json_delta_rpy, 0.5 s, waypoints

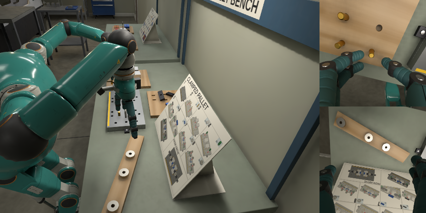R 361 -409 260, 0 0 -100, 0 100 0, 126, tips 0 -75 146, 12 74 147, -12 74 147. L 448 282 73, -1 0 -100, 1 -100 0, 30, tips 0 24 145, 12 -23 147, -12 -23 147. Base. Camera 235 -921 663, 35 75 -56, 92 -40 3

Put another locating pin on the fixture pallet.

{"right": {"position": {"x": -0.1, "y": 0.2, "z": 0.0}, "rotation": {"roll": 0.1, "pitch": 0.0, "yaw": 0.1}, "index": {"index_x": 0.0, "index_y": -0.1, "index_z": 0.0}, "middle": {"middle_x": 0.0, "middle_y": -0.1, "middle_z": 0.0}}, "left": {"position": {"x": -1.3, "y": -0.3, "z": -13.7}, "rotation": {"roll": -0.1, "pitch": 0.0, "yaw": 0.2}, "grip": 0.14, "thumb": {"thumb_x": 0.0, "thumb_y": -6.5, "thumb_z": 0.0}, "index": {"index_x": 0.0, "index_y": 6.3, "index_z": 0.0}, "middle": {"middle_x": 0.0, "middle_y": 6.3, "middle_z": 0.0}}, "base": {"forward": -0.1, "left": 0.0, "turn_left": 0.0}}
